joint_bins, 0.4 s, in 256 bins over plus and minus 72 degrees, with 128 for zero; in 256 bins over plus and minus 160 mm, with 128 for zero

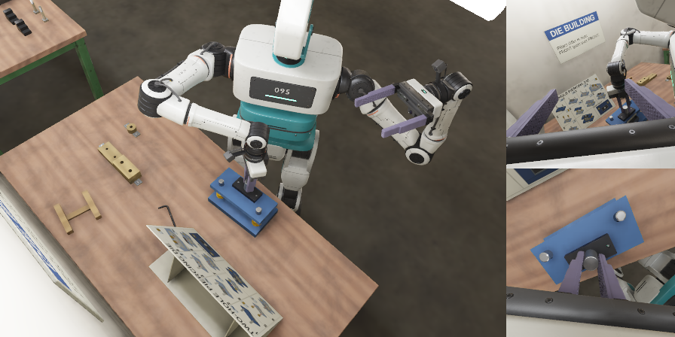R joints 108 22 -103 116 -80 80 157, 357 -51 140, 5 -3 -100, -91 -42 -3, 26. L joints 30 54 51 130 -53 91 -7, 282 251 491, 51 -85 -15, -85 -47 -22, 128. Torso joints 398. Base. Camera 1023 2 1283, -54 -4 -84, -18 98 7

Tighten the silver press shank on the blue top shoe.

128 128 128 128 128 128 128 82 128 128 128 128 128 128 128 255 128 128 128 128
